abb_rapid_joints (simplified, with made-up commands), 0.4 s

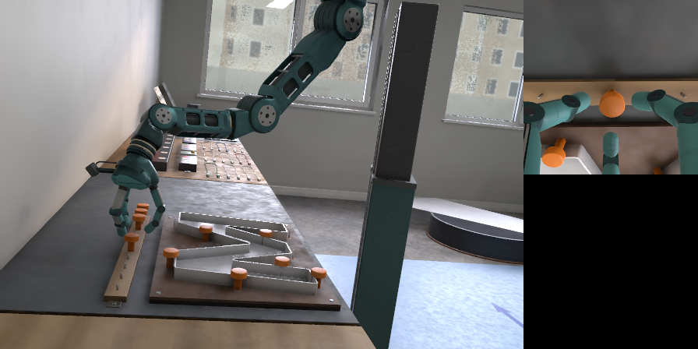R joints -44 35 56 25 -59 138, 446 404 71, 0 0 -100, -20 -98 0, 52, tips 0 -34 153, 30 17 152, -30 17 152. Torso joints 808. Base. Camera -10 1415 422, 17 -97 -19, -98 -19 11
MoveAbsJ [-43.7,34.8,56.3,25.0,-59.2,138.4], v10, fine, tool0;
g_MoveTo 51.7;
Set_thumb [0.0,-34.1,152.6];
Set_index [29.6,17.1,152.4];
Set_middle [-29.5,17.0,152.0];
Set_torso [807.6];
Set_base [0.0,0.0,0.0];

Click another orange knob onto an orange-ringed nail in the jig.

MoveAbsJ [-43.5,35.3,51.7,26.3,-55.4,136.0], v50, fine, tool0;
g_MoveTo 41.8;
Set_thumb [0.0,-28.2,152.5];
Set_index [25.6,15.1,152.4];
Set_middle [-25.2,14.8,152.1];
